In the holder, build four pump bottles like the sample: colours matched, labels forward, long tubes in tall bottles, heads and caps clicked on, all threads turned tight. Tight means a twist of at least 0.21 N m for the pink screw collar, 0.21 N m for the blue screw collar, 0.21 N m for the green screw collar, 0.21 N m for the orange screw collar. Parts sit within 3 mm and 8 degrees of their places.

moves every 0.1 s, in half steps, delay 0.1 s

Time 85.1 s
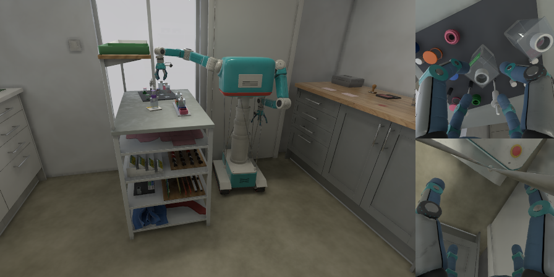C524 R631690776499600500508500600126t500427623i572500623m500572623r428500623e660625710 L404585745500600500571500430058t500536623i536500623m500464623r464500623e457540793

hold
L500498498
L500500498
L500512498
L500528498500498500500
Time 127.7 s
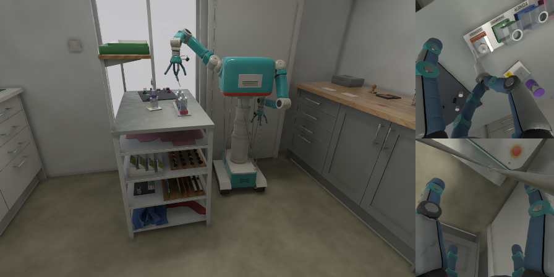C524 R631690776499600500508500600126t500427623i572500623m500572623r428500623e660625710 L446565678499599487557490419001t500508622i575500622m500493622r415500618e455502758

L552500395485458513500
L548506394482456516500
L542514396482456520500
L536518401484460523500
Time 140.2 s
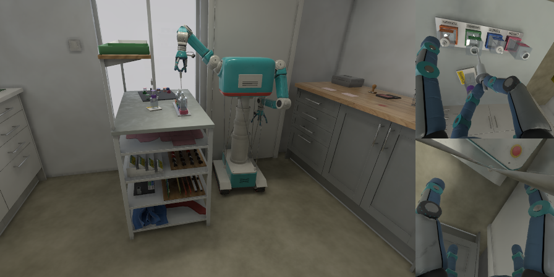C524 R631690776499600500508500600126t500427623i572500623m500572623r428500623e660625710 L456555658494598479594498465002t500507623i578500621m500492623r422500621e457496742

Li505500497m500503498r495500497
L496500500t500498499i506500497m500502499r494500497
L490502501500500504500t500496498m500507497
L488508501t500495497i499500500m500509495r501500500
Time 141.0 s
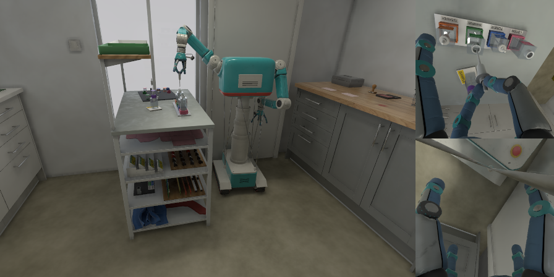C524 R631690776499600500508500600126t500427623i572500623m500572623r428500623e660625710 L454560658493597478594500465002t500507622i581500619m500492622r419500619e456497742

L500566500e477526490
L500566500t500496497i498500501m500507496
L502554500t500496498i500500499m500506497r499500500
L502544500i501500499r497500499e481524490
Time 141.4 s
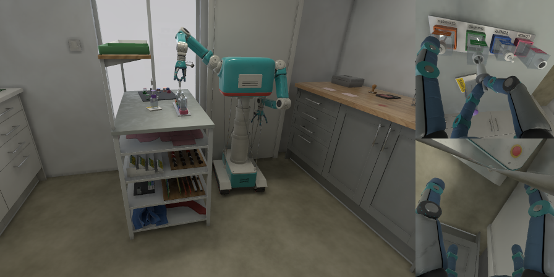C524 R631690776499600500508500600126t500427623i572500623m500572623r428500623e660625710 L454573658493597478594499465002t500507622i577500621m500492622r424500621e453501739

L500540500i502500499m500508496e479528492
L500536500t500495497i501500500r499500500e487520491
L500528502m500507496
L502518502m500506497
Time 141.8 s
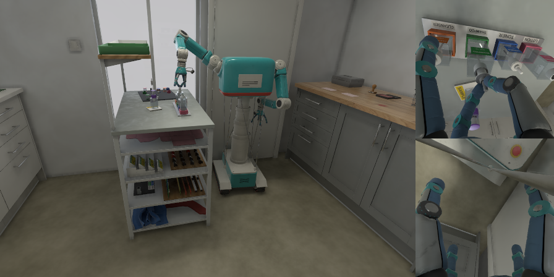C524 R631690776499600500508500600126t500427623i572500623m500572623r428500623e660625710 L454583658493597478594500465002t500507623i579500620m500492622r421500620e449506737

L500508500t500496498
Lt500495497m500508496
hold
Li499500500
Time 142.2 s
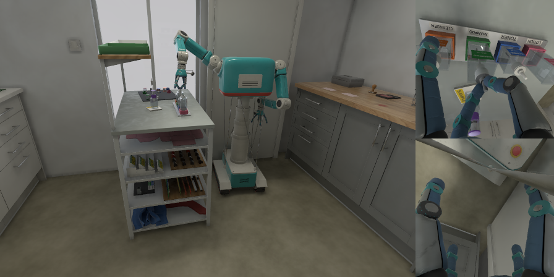C524 R631690776499600500508500600126t500427623i572500623m500572623r428500623e660625710 L454586658492597478594500465002t500507622i578500621m500492622r421500621e449506737

hold
hold
Lt500494497i499500501r501500500
L500496502
Li498500501r502500501
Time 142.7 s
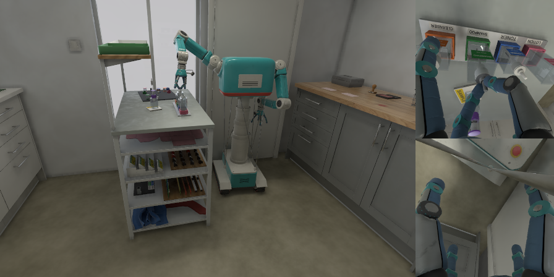C524 R631690776499600500508500600126t500427623i572500623m500572623r428500623e660625710 L454585658492597478594500465002t500507622i577500621m500492622r422500621e449506737

Lr502500501
Li499500500
Lt500496498m500506497r501500500
Lt500499499m500502499r499500500
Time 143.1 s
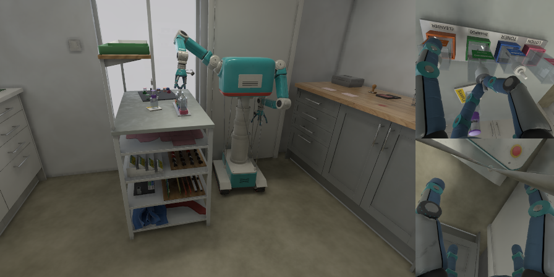C524 R631690776499600500508500600126t500427623i572500623m500572623r428500623e660625710 L454585659492597478594500465002t500507622i575500622m500492622r424500622e449506737

Lt500501500m500499500
Lt500502500m500498500
Lt500503500m500497500
Lt500504500m500496500
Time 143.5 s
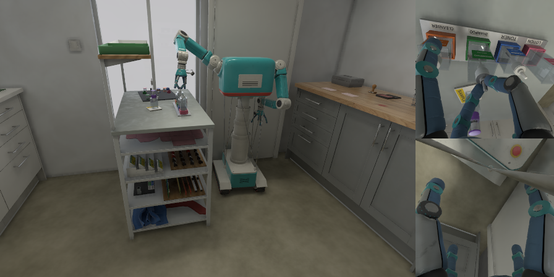C524 R631690776499600500508500600126t500427623i572500623m500572623r428500623e660625710 L454585659492597478594500465005t500509623i575500622m500491623r423500621e449506737

Lt500508500i510500495m500492500r492500495
Li514500492r487500492
Lt500505500r487500491
Li511500493m500497501r490500493
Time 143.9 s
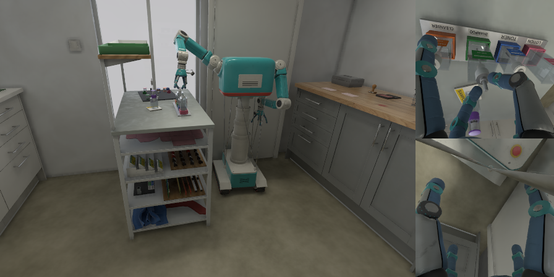C524 R631690776499600500508500600126t500427623i572500623m500572623r428500623e660625710 L454585659492597478594500465018t500516623i583500618m500484622r417500618e449506737

Li508500494r492500494
Li506500495
L500494500i504500497
L496476504r499500499
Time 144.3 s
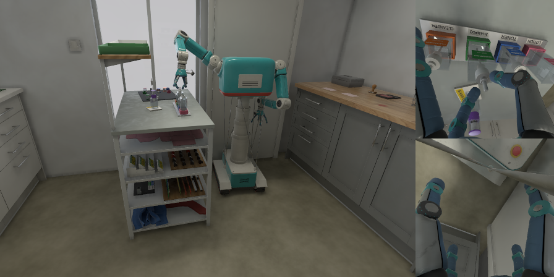C524 R631690776499600500508500600126t500427623i572500623m500572623r428500623e660625710 L454585659492597478594500465023t500518623i594500611m500482623r405500610e449506737

L489452511
L473438534502500500500r498500498
L454438558504502500500
L438448578504504500500
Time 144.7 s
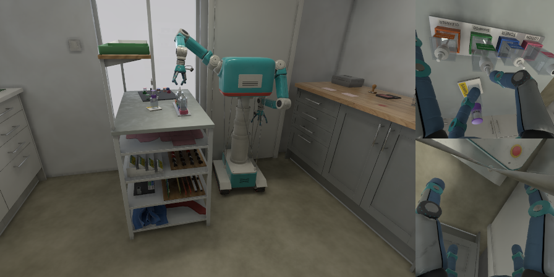C524 R631690776499600500508500600126t500427623i572500623m500572623r428500623e660625710 L451577662492597479594500465023t500518623i596500609m500482623r405500610e451503742

L429464590502504500500
L427480593500504500500
L426492597500506500500
L428500598498508500500
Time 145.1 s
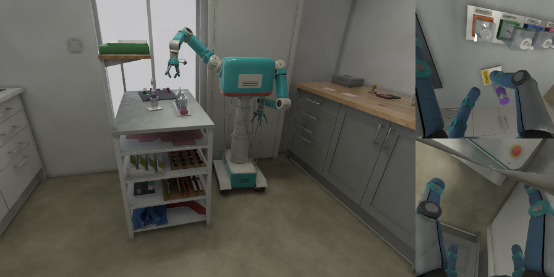C524 R631690776499600500508500600126t500427623i572500623m500572623r428500623e660625710 L436569680492598480593500463023t500518623i596500609m500482623r405500610e458500760

L428502598498508500500
L428506600498508500500
L430508600498508502500e519520554
L432510600496508502500e517522550
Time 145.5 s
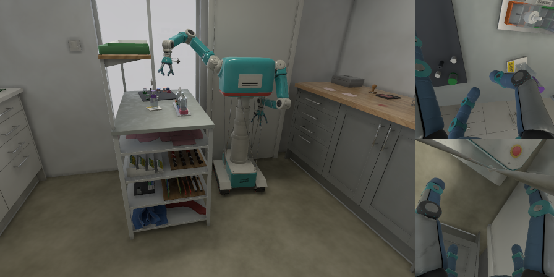C524 R631690776499600500508500600126t500427623i572500623m500572623r428500623e660625710 L421570702491597479591499458023t500518623i596500609m500482623r405500610e462504775

L432512600496508502500e514528546
L432516600494508503500e510536545
L432516600493508505500
L434516600493508505500
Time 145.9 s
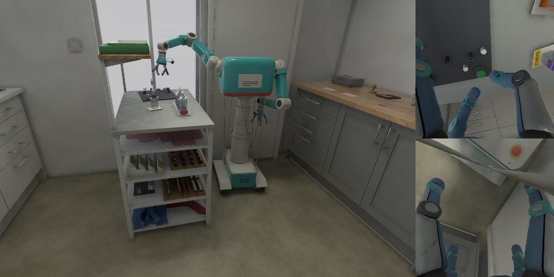C524 R631690776499600500508500600126t500427623i572500623m500572623r428500623e660625710 L406573724488596475588498453023t500518623i596500609m500482623r405500610e465511785

L434518600493508507500
L434518598491506507500
L439516595491506507500
L450514576493506505500
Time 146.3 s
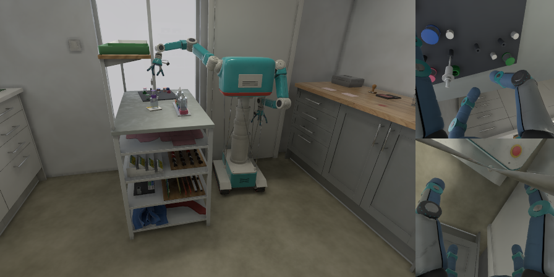C524 R631690776499600500508500600126t500427623i572500623m500572623r428500623e660625710 L391577746483594470585499448023t500518623i596500609m500482623r405500610e466522793

L465510555496504504500e493526505
L479504528498502504500e496508500
Le500502500
hold
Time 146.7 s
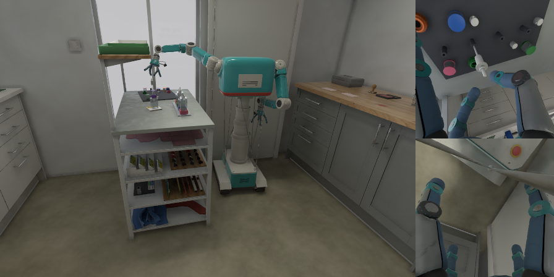C524 R631690776499600500508500600126t500427623i572500623m500572623r428500623e660625710 L383580758479592466584499446023t500518623i596500609m500482623r405500610e464528795

hold
hold
hold
L499514494
L495532489
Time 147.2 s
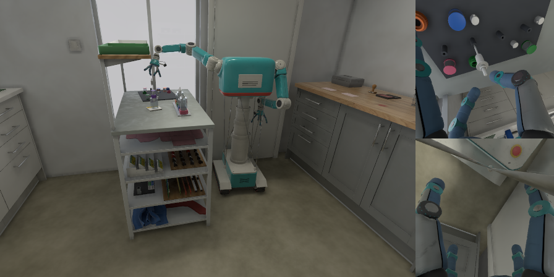C524 R631690776499600500508500600126t500427623i572500623m500572623r428500623e660625710 L383580758478592466584500445023t500518623i596500609m500482623r405500610e464529795

L491540485
L491536485
L495520489
L498506496
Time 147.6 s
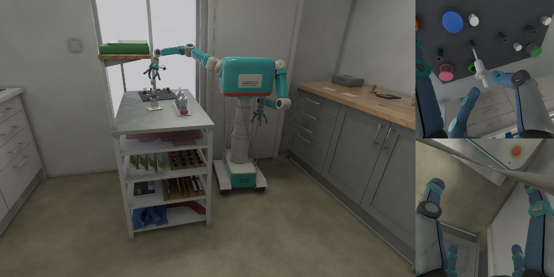C524 R631690776499600500508500600126t500427623i572500623m500572623r428500623e660625710 L381588756478592466584500446023t500518623i596500609m500482623r405500610e462532795

hold
hold
Lt500496501m500506500
hold
Lt500496500m500506499
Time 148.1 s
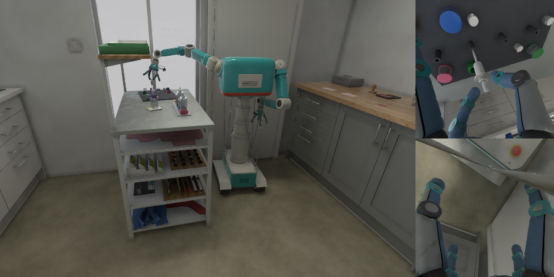C524 R631690776499600500508500600126t500427623i572500623m500572623r428500623e660625710 L381589755478592466584500445022t500517623i596500609m500482624r405500610e462533795

Lt500494500m500506500
Lm500505500
Lt500496498m500506497r499500499
Lt500498500m500502500
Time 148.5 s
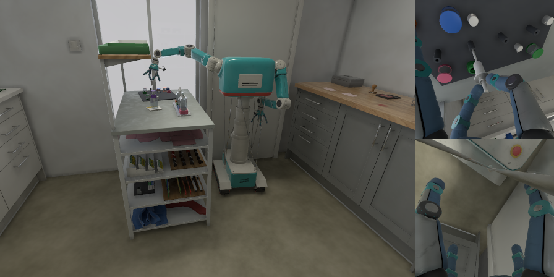C524 R631690776499600500508500600126t500427623i572500623m500572623r428500623e660625710 L381589755478592466584500445007t500510623i596500609m500490624r405500610e462533795

Lt500499500r498500498
Lt500498499m500503499r498500498
Lt500494497i498500502m500510495r501500500
Li495500504m500509495r503500503
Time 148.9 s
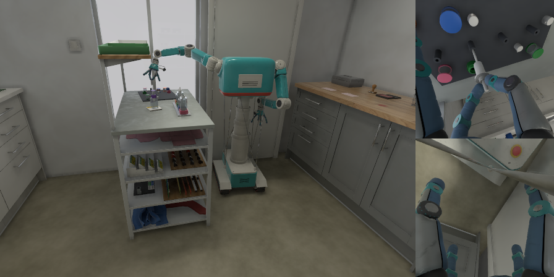C524 R631690776499600500508500600126t500427623i572500623m500572623r428500623e660625710 L381589755478592466584500445004t500509623i596500609m500491623r406500610e462533795

Li494500505m500506497r504500503
L500488500t500496498i495500504
L500472500t500497499i495500504m500504498
L500458500i497500502r502500502
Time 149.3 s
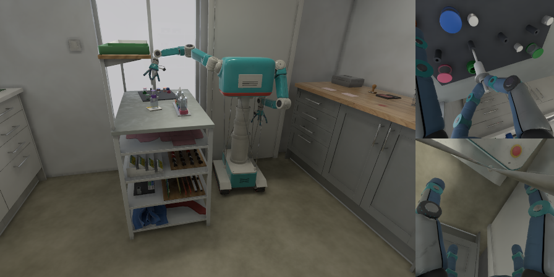C524 R631690776499600500508500600126t500427623i572500623m500572623r428500623e660625710 L381588755478592466584500445002t500508623i591500613m500493623r411500614e462532794

L502454498t500498499i499500501m500503499
L500464498i501500499m500502499r501500500
L500482500t500499499m500502499r498500498
Li503500497m500502499
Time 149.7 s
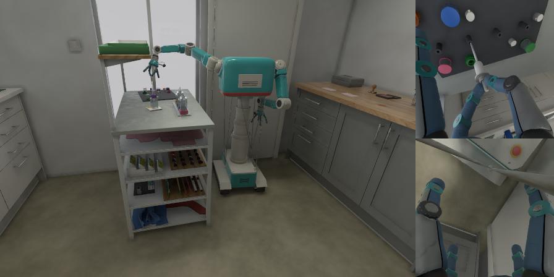C524 R631690776499600500508500600126t500427623i572500623m500572623r428500623e660625710 L381579755478592466584500445003t500509623i589500615m500492623r413500616e462529794

Li505500496
Lt500499500i506500495m500501500r498500498
L505492490500498500500i506500495m500501499r498500498
L510480477504494500500m500502499
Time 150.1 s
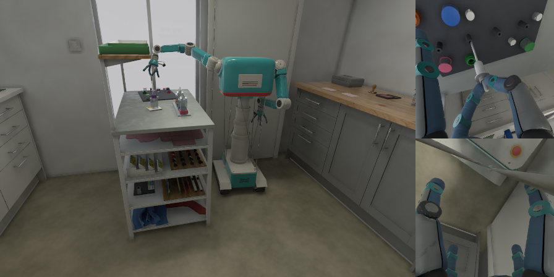C524 R631690776499600500508500600126t500427623i572500623m500572623r428500623e660625710 L381579755478592466584500445004t500509623i589500614m500492623r410500613e462529794

L523470452510488499500r498500499
L538468421518480498500e495448467
L546468402520476498500e492442457
L553470393520472496500m500501499e490448453
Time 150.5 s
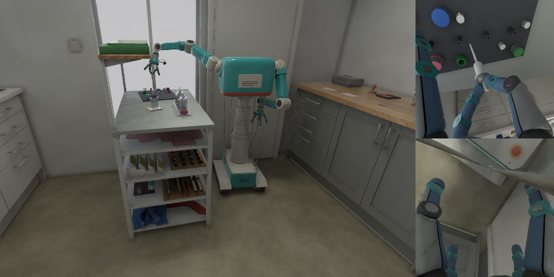C524 R631690776499600500508500600126t500427623i572500623m500572623r428500623e660625710 L386574746482594472588503453004t500509623i591500613m500492623r407500611e462522790

L557472393518470496500e485458450
L557472393517470496500r499500499e481466448
L559474393513470495500m500501500e479476448
L561476393509470493500m500502500e479480446
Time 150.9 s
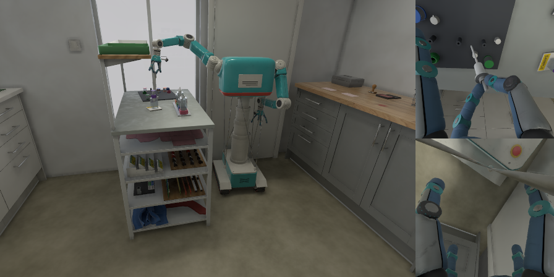C524 R631690776499600500508500600126t500427623i572500623m500572623r428500623e660625710 L398569723489598482596506474004t500509623i591500613m500491623r407500611e459512779

L562478396507468493500t500498499m500503499e477488446
L564480396505468494500r501500501
L566482396503468494500m500502499
L566482396501468494500
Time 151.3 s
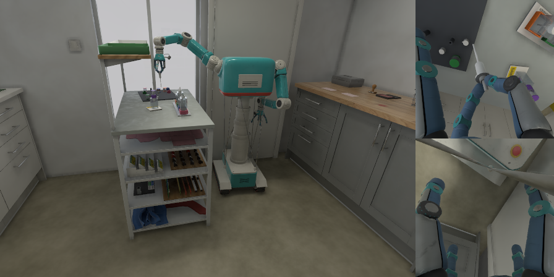C524 R631690776499600500508500600126t500427623i572500623m500572623r428500623e660625710 L412564700497599487600502498004t500509623i591500613m500492623r406500611e454509767

L566482396498468496500
L566484396496470496500
L566486398494470495500i503500497r499500499
L564488398494470495500
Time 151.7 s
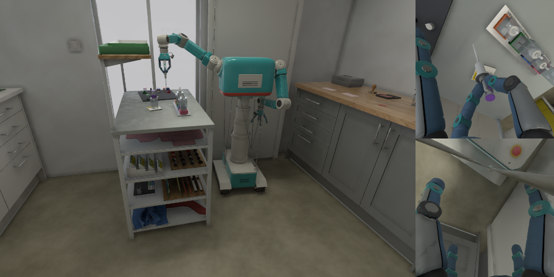C524 R631690776499600500508500600126t500427623i572500623m500572623r428500623e660625710 L427561677504599487598499521003t500509623i592500613m500492623r407500612e448511753

L566488398492470495500t500499499
L568488396491470493500
L570488398489472493500
L570488400486474495500t500499500
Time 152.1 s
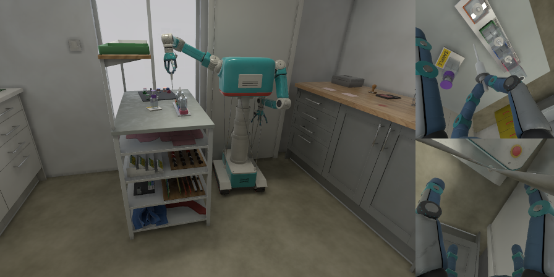C524 R631690776499600500508500600126t500427623i572500623m500572623r428500623e660625710 L441559655511598483590497543004t500509623i591500613m500492623r406500611e442519735

L572488402484474494500
L574488405483474492500
L564490416485478492500
L550490437486484495500
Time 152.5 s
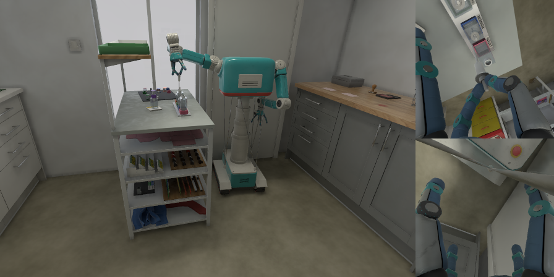C524 R631690776499600500508500600126t500427623i572500623m500572623r428500623e660625710 L457556634520595476580498560004t500509623i591500613m500492623r406500611e441531714

L532492463490490497500
L513496485
L502498496498498498500
hold
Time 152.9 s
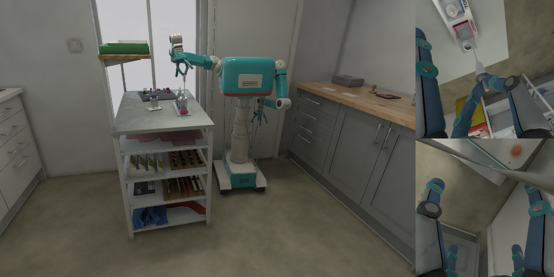C524 R631690776499600500508500600126t500427623i572500623m500572623r428500623e660625710 L465555624525593472575500567004t500509623i591500613m500492623r406500611e444536705

L498498502500500500500
hold
hold
hold
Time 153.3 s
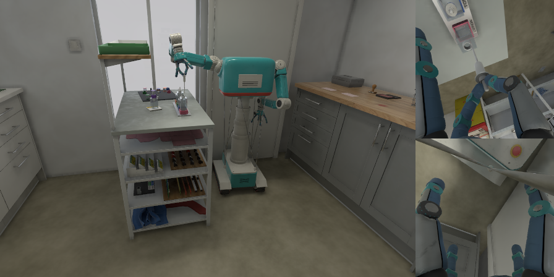C524 R631690776499600500508500600126t500427623i572500623m500572623r428500623e660625710 L464555624526592472574500567004t500509623i591500613m500492623r406500611e444536705

L500498502
hold
hold
hold
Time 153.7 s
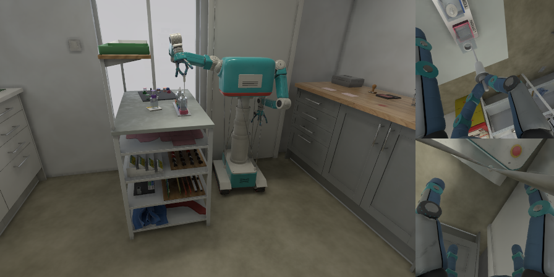C524 R631690776499600500508500600126t500427623i572500623m500572623r428500623e660625710 L464555625525592472574500567004t500509623i591500613m500492623r406500611e444536705

L491498485502500500500
L484500474504500498500
L490512481
L497522494502500500500
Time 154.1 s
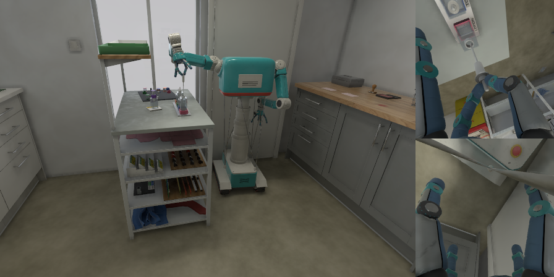C524 R631690776499600500508500600126t500427623i572500623m500572623r428500623e660625710 L463555622526593473574499567004t500509623i591500613m500492623r406500611e445537701

L500530502
L502540502
L500558500
L500570500
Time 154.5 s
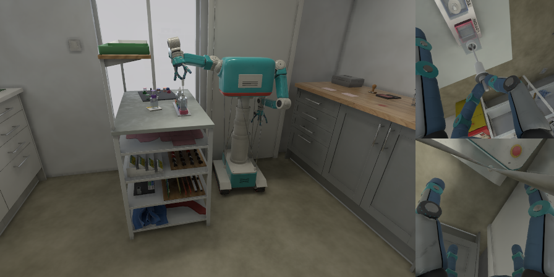C524 R631690776499600500508500600126t500427623i572500623m500572623r428500623e660625710 L462562621526593474574498567004t500509623i591500613m500492623r406500611e444538703

L500566502
L502554502
L500546500
L500542500
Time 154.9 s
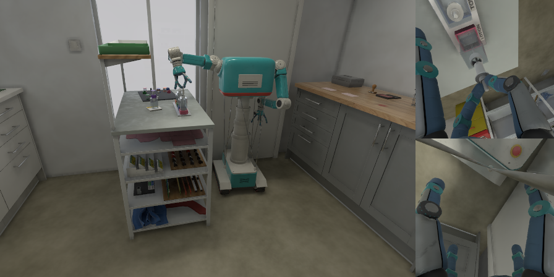C524 R631690776499600500508500600126t500427623i572500623m500572623r428500623e660625710 L463577621526593474574498567004t500509623i591500613m500492623r406500611e442540706

L500536500
L500528500
L500514500
hold
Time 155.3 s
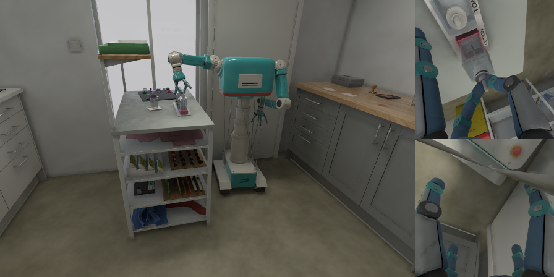C524 R631690776499600500508500600126t500427623i572500623m500572623r428500623e660625710 L462585621526593474574498567004t500509623i591500613m500492623r406500611e442541707

hold
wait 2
L502498500
L502498498
hold
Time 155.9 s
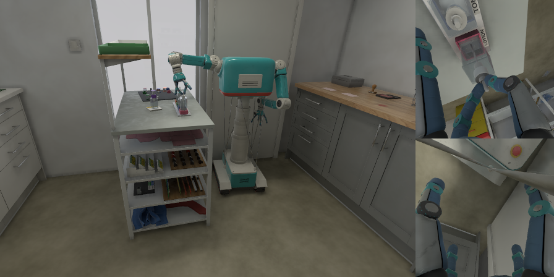C524 R631690776499600500508500600126t500427623i572500623m500572623r428500623e660625710 L463585621526593474574498567004t500509623i591500613m500492623r406500611e442541707

hold
hold
Li502500498m500501500
Lt500499500i501500500m500501500
Lt500502500m500498500
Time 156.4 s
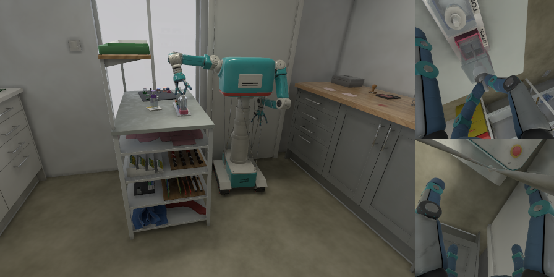C524 R631690776499600500508500600126t500427623i572500623m500572623r428500623e660625710 L463585621526593474574498567004t500509623i590500614m500492624r406500611e442541707

Lt500503500i501500499m500497500
Lt500505500m500495500
Lt500508500i501500499m500492500r499500499
Lt500507500i503500497m500492500
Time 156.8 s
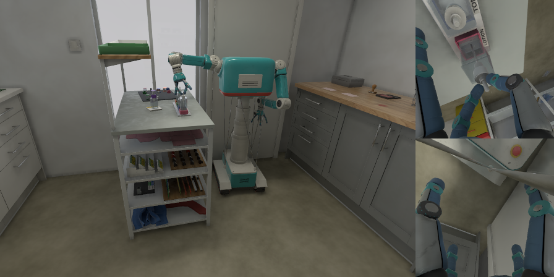C524 R631690776499600500508500600126t500427623i572500623m500572623r428500623e660625710 L463585621526593474574498567011t500513623i591500613m500488623r406500611e442541707

Li504500497r498500498
Li504500497
Li503500498
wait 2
L500490500
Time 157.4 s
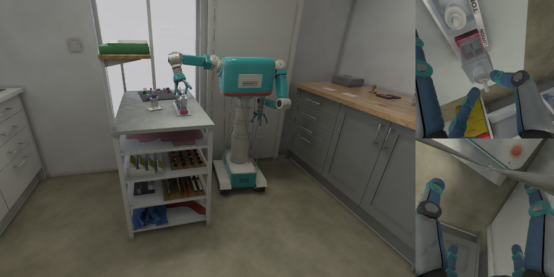C524 R631690776499600500508500600126t500427623i572500623m500572623r428500623e660625710 L463585621526593474574498567024t500519623i596500609m500481623r404500609e442541707

L500474500i501500499
L500462500
L500460500
L500470500
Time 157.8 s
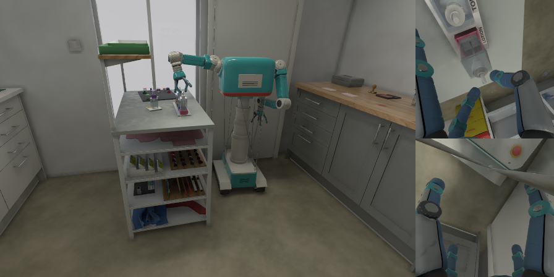C524 R631690776499600500508500600126t500427623i572500623m500572623r428500623e660625710 L463581621526593474574498567024t500519623i595500610m500481623r404500609e442540707

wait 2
L500498500
hold
Lt500503501i501500500m500497501r501500501
Lt500516504i495500504m500485504r506500505
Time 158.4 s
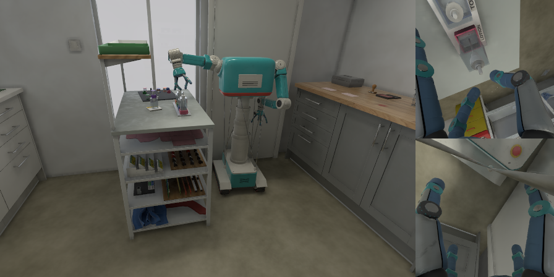C524 R631690776499600500508500600126t500427623i572500623m500572623r428500623e660625710 L463577621526593474574498567024t500519623i595500610m500481623r404500609e442540706

Lt500534504i486500509m500465504r514500510
Lt500544500i481500512m500454500r520500513
Lt500538496i483500510m500460496r518500511
Lr512500506
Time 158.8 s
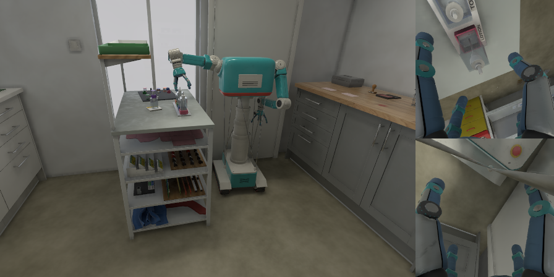C524 R631690776499600500508500600126t500427623i572500623m500572623r428500623e660625710 L463577621526593474574498567100t500558627i581500619m500444628r419500619e442540706

Lm500489496
hold
hold
L492500523504506502500t500492500i491500500m500508500r508500500
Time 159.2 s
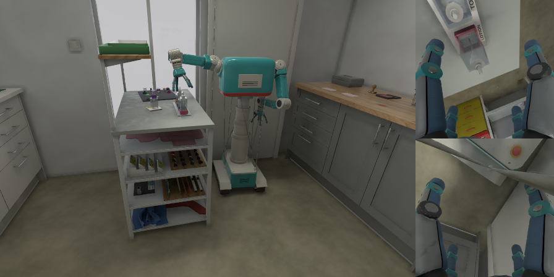C524 R631690776499600500508500600126t500427623i572500623m500572623r428500623e660625710 L463577621526593474574498567126t500573624i573500623m500428623r428500623e442540706

L479502548508512503500t500488500i487500500m500512500r512500500
L467506575512520505500m500511499r511500499
L459508594516526506500t500492499i491500499m500510499r510500499
L456510606518530506500t500494500i490500500m500511500r511500500e506412587
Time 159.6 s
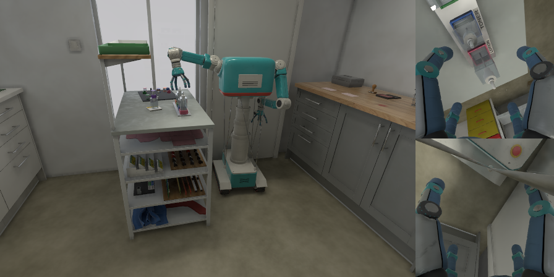C524 R631690776499600500508500600126t500427623i572500623m500572623r428500623e660625710 L457579633520595477582497558108t500561624i561500624m500440623r440500623e440533715

L453510610518532506500t500495499i489500499m500512500r512500500e518410584
L453510610516530506500t500494500i489500500m500512500r513500500
L451512608514530503500t500493500i489500500m500512500r512500500
L451512608514530503500t500492500i488500500m500512500r512500500
